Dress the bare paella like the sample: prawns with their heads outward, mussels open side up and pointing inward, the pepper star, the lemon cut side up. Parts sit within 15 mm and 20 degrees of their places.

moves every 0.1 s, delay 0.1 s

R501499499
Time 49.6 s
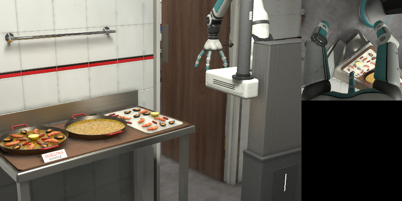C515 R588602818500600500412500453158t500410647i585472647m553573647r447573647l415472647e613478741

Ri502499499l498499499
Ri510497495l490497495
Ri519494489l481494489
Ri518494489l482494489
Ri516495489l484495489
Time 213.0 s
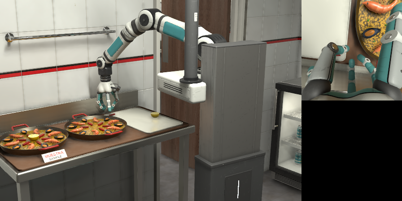C515 R441657802504600498401504515033t500476647i611464631m514520647r486520646l388464629e502534750

R504501515500518502500
R504501516500518502500
R504502516500518501500
R504502516500518501500
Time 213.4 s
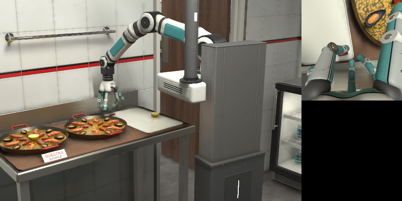C515 R442658810501600497411502546033t500476647i611464631m514520647r486520646l388464629e505539755

R504502516500518502500
R504502515500518502500
R504502514500517501500
R504503513500516501500
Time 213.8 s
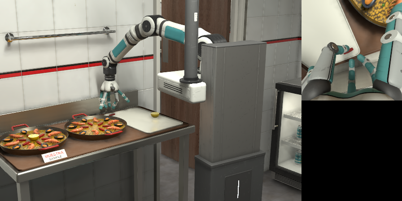C515 R443659816498600497425501566033t500476647i611464631m514520647r486520646l388464629e506542757

R503502510500512501500
R503501507501508501500
R502500504501504501500
hold
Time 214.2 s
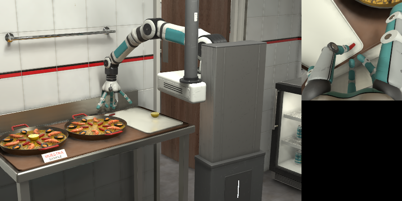C515 R444661821497600497439500579033t500476647i611464631m514520647r486520646l388464629e507545759

R502499500500500500500
hold
hold
R501498499
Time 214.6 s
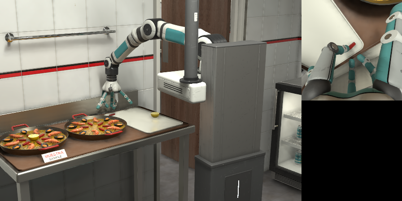C515 R444661821496600498439500580033t500476647i611464631m514520647r486520646l388464629e507546759

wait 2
R502510500500501500500
R503520500
R503523499
R502518500t500503499m499498500r500499500
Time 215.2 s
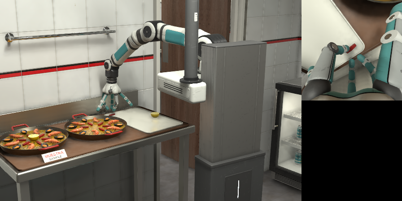C515 R444666821497600497440500580033t500476647i611464631m514520647r486520646l388464629e507549760

R502513499t500506499m497496500r502497500
R501506499
R501502499t500505500m497496500r502497500
R502501499t500504501m497496500r502497501
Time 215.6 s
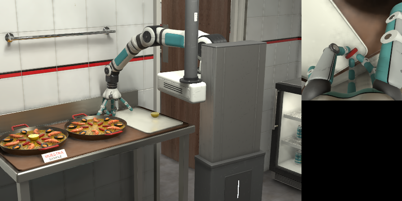C515 R444672821497600498440500580025t500481646i611464631m512517647r487518646l388464629e506554760

Rt500504501m497496500r502497501
Rt500505500m497495500r503497500
Rt500506500m497495500r503496500
Rt500504500m497495500r503496500
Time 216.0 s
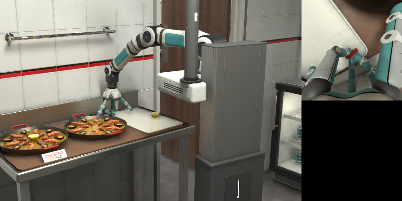C515 R444672821497600498440500580016t500486647i611464631m509513647r489514647l388464629e506555760

Rt500502498i501500499m498498498r501498499l501500501
Ri499500500m499498497l503501503
R502501499i499501501l504501504
R502498499i499500501m499498499l505501504
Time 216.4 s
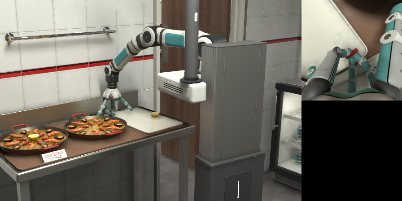C515 R444672821497600498440500580013t500487647i610464632m508511647r491513647l388464630e506555760

R502496499
R501493499
R501489499m499498499l501501501
R501484497
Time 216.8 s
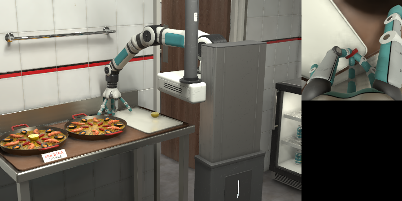C515 R444671821497600498440500580013t500487646i609464633m508512647r491513646l393465634e507553760

R500477492500499500500
R498473484499496500500
R494477470499493500500
R490484458499492500500
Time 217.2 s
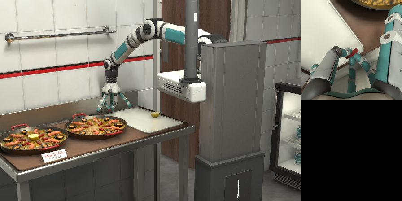C515 R444662818497600497438500579013t500487646i609464633m508512647r491513646l394466635e506544758

R489490453499491500500
R489495452499491500500
R489497452498491499500
R489498452498491499500
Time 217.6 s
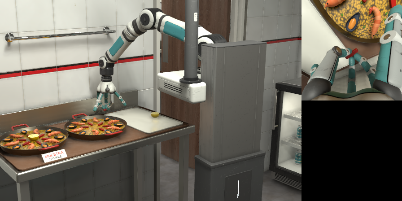C515 R438658798497600496428501570013t500487646i609464633m508512647r491513646l394466635e503532749

R490498451499491500500
R489498451499491500500
R489499451498491500500
R489500452498491500500m500497499r499499500l501500500
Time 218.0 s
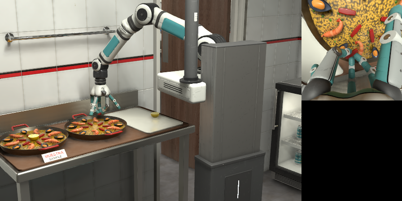C515 R433657777499600494419503559013t500487646i609464633m508512647r491513646l394466635e499526740

R490501452499491499500
R489501452499491499500
R490503455499491500500
R491504460499492500500
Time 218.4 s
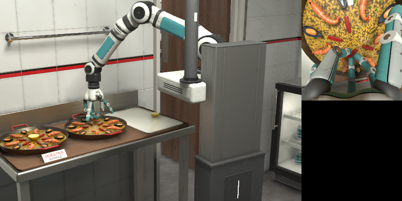C515 R428658755501600492412504547014t500487646i609464633m508511647r490513647l395466635e494524730

R494503469499494500500
R496502478499496500500
R499501489
hold
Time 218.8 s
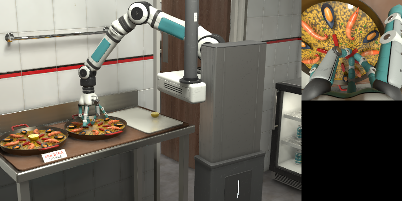C515 R424660741502600491408505538014t500487646i609464633m508511647r490513647l395466635e491525723

R501499500
hold
hold
R502507499500501500500
R502514500500502500500
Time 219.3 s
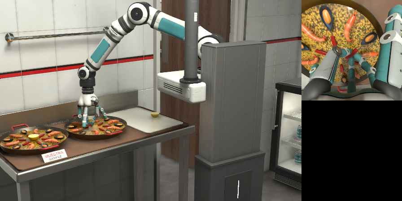C515 R424660741502600491408505538014t500487646i609464633m508511647r490513647l395466635e491525723

R501514500500502500500
R501510500
R502506499
R502502499t500502499m500498499r500499499
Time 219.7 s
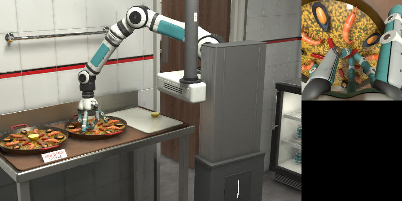C515 R424666741502600491409506540014t500487646i609464633m508511647r490513647l395466635e489529723

R501499500500500501500t500501500m500499500r500499500
R501499500t500499500m500501500r500501500
Rm501501500r499501500
Rt500499500
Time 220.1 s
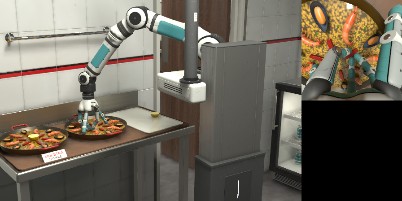C515 R424667741501600491409505540014t500486647i609464633m509512647r490513646l395466635e489530723

Rt500499500m501501500r499502500
Rt500497500m502503500r498503500
Rt500496500m502503500r497504501
Rm502503500
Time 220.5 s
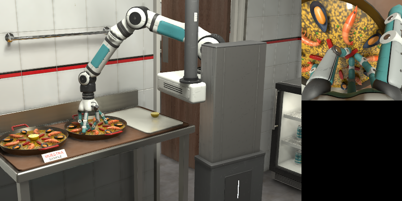C515 R424667741501600491409505540018t500484647i609464633m510513647r489515646l395466635e489530723

hold
hold
R502495500
R503490501
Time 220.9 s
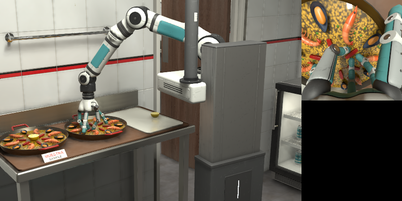C515 R424667741501600491409505540024t500481647i609464633m511516647r487517647l395466635e489530723

R508482505t500499500i501500499l497499498
R514478511t500498500i503499498m501501500l495498496
R525481520501499500500t500495500i503499497m503504500r498503500l495498496
R535488528501498500500t500492500m505507500r496506500l495498496
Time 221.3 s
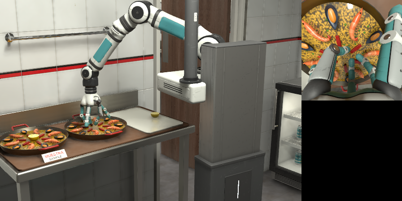C515 R428659744501600491409505540026t500480647i610464632m512516647r487518647l392465633e492524724

R540493533501498500500t500490500m506509500r494508500
R540496533501498500500t500489500i501500499m507509500r493509500
R540498533502498500500t500489500i501500499m507510500r493510500
R540498533t500491500m506508500r495508500
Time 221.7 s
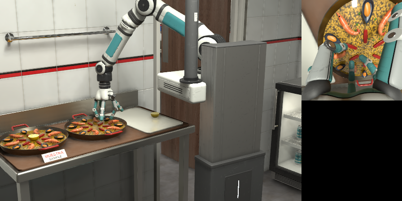C515 R445657759501600493407504537049t500468647i612463630m519525647r480526647l387463629e500516731

R540498533501499500500r497505500
R540499533502498500500
R540499533502498500500
R540499532501498500500
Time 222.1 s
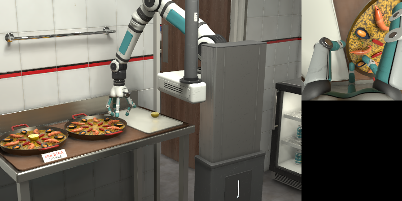C515 R462657774501600495406502535064t500461647i613463629m523532647r477532647l387463629e508512740

R540499532501498500500
R540499533502499500500
R540499533502499500500
R540499533502498500500
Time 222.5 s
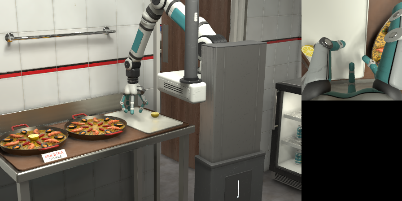C515 R480657788500600497406501533064t500460647i613463629m523532647r476533647l387463629e517510748

R540499533502498500500
R540500533
R538501531501499500500
R534501528502498500500
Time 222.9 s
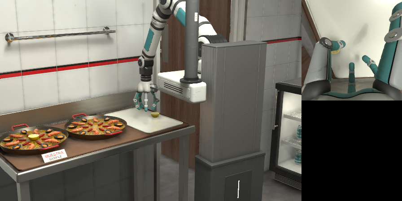C515 R497657803500600498405500531064t500460647i613463629m523532647r476533647l387463629e527510756

R526500521
R519500514
R510500507
hold
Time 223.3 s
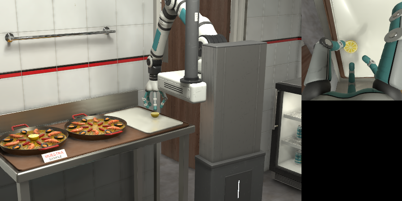C515 R507658812500600500404500529064t500460647i613463629m523532647r476533647l387463629e533511761

hold
R501499499
hold
hold
R502510499
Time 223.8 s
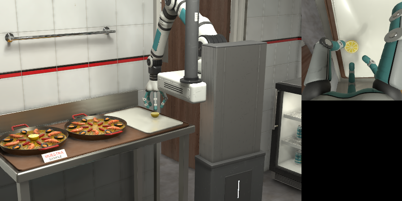C515 R507658812500600500404500529064t500460647i613463629m523532647r476533647l387463629e534511761

R502521499
R502523499
R501518499
R501511499
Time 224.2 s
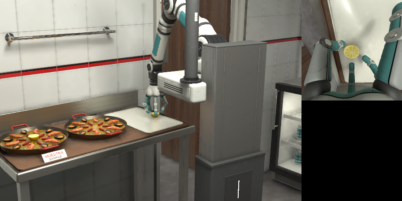C515 R507666812500600500404500529064t500460647i613463629m523532647r476533647l387463629e532516764

R501505499
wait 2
Rt500502500m499498500r501498500
Rt500506500m497496500r503495500
Rm497496500
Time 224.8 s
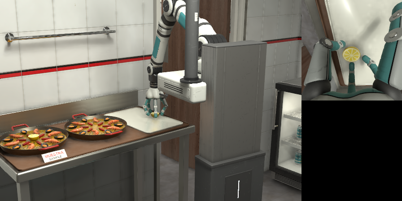C515 R507669811500600500404500529063t500461647i613463629m523532647r477532647l387463629e532518765

Rt500506500m497496500r504495500
Rt500506500m497496500r504495500
Rt500506500m497496500r504495500
Rt500503500m497496500r502498500
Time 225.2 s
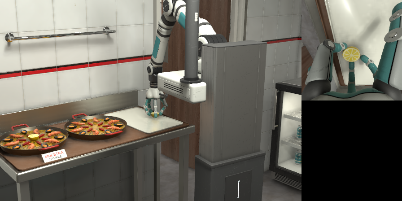C515 R507669811500600500404500529050t500468647i613463629m520527647r480527647l387463629e532518765

Rt500500499m496495499r500499499
R501500500t500504498i499501501m498498499r502496498l501501501
Ri496501503m499499499l503501503
Ri495501504l504502504
